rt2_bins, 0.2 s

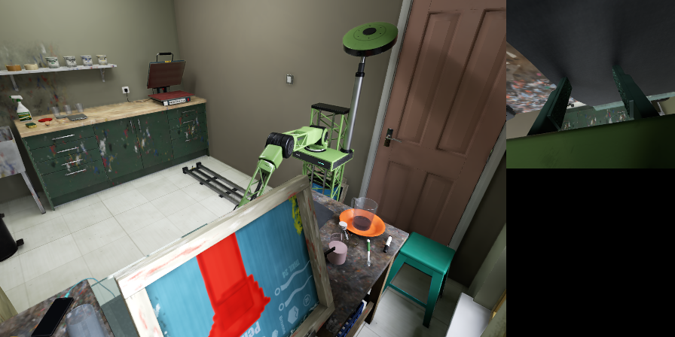R 1090 182 771, -1 -46 -89, 100 -2 0, 65. Base. Camera 1694 994 1736, -62 -64 -46, -72 70 0

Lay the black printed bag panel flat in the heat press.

0 128 126 126 128 129 128 120 128 128 128
